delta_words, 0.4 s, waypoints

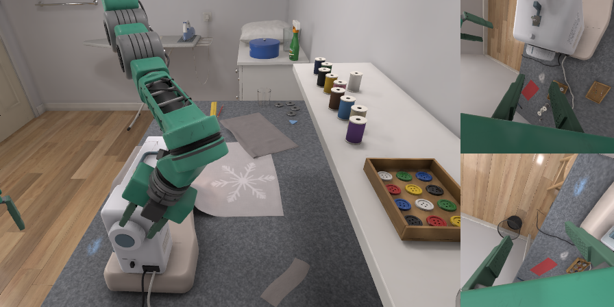R -569 516 462, 0 100 0, 81 0 58, 104. L -192 425 391, -56 83 9, 83 56 -4, 46. Base. Camera 738, -2 55 83, 100 3 0

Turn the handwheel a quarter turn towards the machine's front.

R right 0 L left 22 down 32 away 18 tipaway 6 cw 4 tipright 1 open 40 B500500500
